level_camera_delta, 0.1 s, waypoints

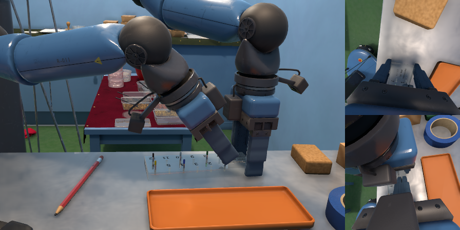R 100 237 512, 61 79 11, 18 0 -98, 2. L 139 260 538, 0 100 0, 18 0 -98, 60. Camera 276, 1 32 95, 100 -4 0

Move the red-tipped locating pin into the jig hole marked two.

R500492500500501501498 L500504501500498500490
